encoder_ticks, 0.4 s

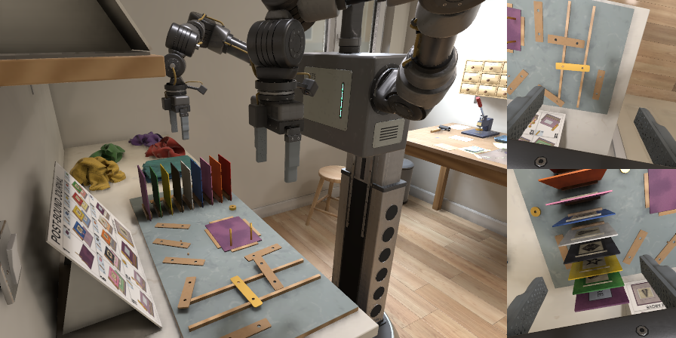R joints 121 32 -114 104 -76 23 158, 523 -245 1099, 2 2 -100, -4 100 2, 105. L joints 136 36 -125 107 -74 33 151, 495 305 1159, 0 0 -100, 5 100 0, 102. Torso joints 764. Base. Camera 790 785 1371, -43 -83 -36, -88 47 -1
3428,2409,752,3235,1186,2313,3848,105,3598,2457,621,3267,1201,2422,3772,102,764,0,0,2048

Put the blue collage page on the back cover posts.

3421,2554,757,3357,1302,2223,3667,36,3581,2466,628,3372,1256,2354,3617,36,763,0,0,2048
